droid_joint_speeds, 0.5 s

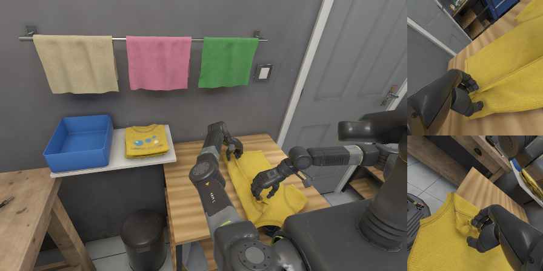R joints 90 44 -98 116 89 -45 -15, 388 -50 33, 0 0 -100, 10 99 0, 30, tips 15 24 124, 21 69 125, 4 70 126, -12 70 121, -27 72 109. L joints 79 2 -62 33 90 -66 -61, 650 -17 25, 6 -2 -100, -18 98 -3, 30, tips 15 -24 125, 21 -69 125, 4 -69 125, -13 -70 122, -28 -71 110. Torso joints 233. Base. Camera -87 374 731, 78 -24 -58, -25 -97 6

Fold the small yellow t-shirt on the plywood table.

[0.06, 0.27, 0.07, 0.12, 0.17, -0.09, -0.14, 0.68, 0.000, 0.000, 0.000, 0.000, 0.000, 0.000, 0.000, 0.000, 0.000, 0.000, 0.000, 0.000, 0.000, 0.000, 0.000, 0.08, -0.03, -0.16, 0.14, 0.05, 0.07, 0.30, 0.68, 0.000, 0.000, 0.000, 0.000, 0.000, 0.000, 0.000, 0.000, 0.000, 0.000, 0.000, 0.000, 0.000, 0.000, 0.000, 0.000, 0.000, 0.000, 0.000]
